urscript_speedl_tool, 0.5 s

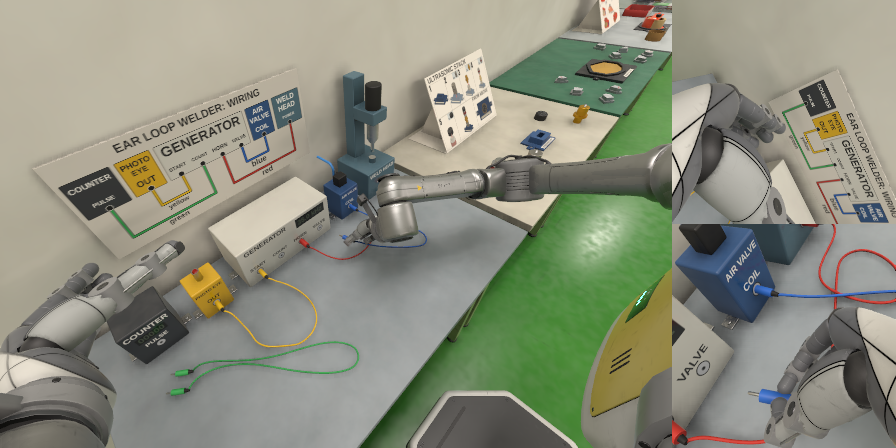R -9 635 562, -73 68 8, 46 39 80, 0, tips 18 41 123, 19 61 124, 7 49 67, -11 47 60. L -231 229 184, 12 14 98, 90 -44 -5, 104, tips 9 10 133, 25 -112 135, 6 -113 135, -11 -113 131. Base. Camera 704, -5 71 70, 100 7 0

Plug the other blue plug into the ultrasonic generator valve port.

speedl(in_tool([0.058, 0.028, 0.106, -0.26, 0.14, 0.34]), a=5) # right
rq_move(254) # right
set_thumb([0.000, 0.000, 0.000]) # right
set_index([0.000, 0.000, 0.000]) # right
set_middle([0.000, 0.000, 0.000]) # right
set_ring([0.000, 0.000, 0.000]) # right
speedl(in_tool([0.000, 0.000, 0.000, 0.00, 0.00, 0.00]), a=5) # left
rq_move(0) # left
set_thumb([0.000, 0.000, 0.000]) # left
set_index([0.000, 0.000, 0.000]) # left
set_middle([0.000, 0.000, 0.000]) # left
set_ring([0.000, 0.000, 0.000]) # left
set_base([0.000, 0.000, 0.000])
